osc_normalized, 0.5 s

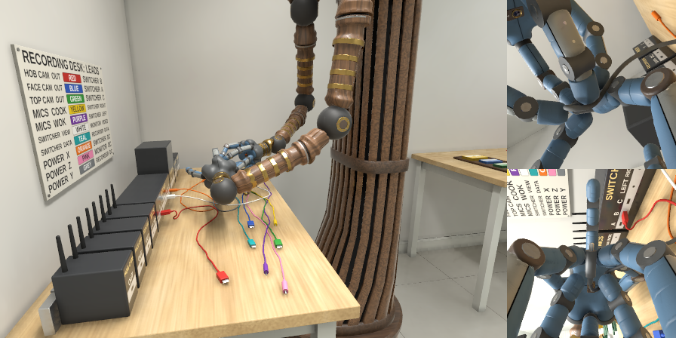R 484 24 168, 86 50 -13, -43 56 -70, 30, tips 0 -24 179, 24 0 179, 0 26 180, -25 0 179. L 507 21 166, 2 -100 7, -13 -7 -99, 7, tips 0 13 161, 128 0 172, -1 -13 162, -116 0 177. Base. Camera 535 1170 436, -14 -96 -25, -99 15 -3

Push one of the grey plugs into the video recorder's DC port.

[0.000, 0.000, 0.000, 0.000, 0.000, 0.000, 0.89, 0.000, 0.048, -0.001, -0.045, -0.001, -0.001, -0.002, -0.030, 0.001, 0.013, 0.000, 0.000, 0.000, 0.000, 0.000, 0.000, 0.000, 0.000, 1.00, 0.000, 0.000, 0.000, 0.000, 0.000, 0.000, 0.000, 0.000, 0.000, 0.000, 0.000, 0.000, 0.000, 0.000, 0.000]
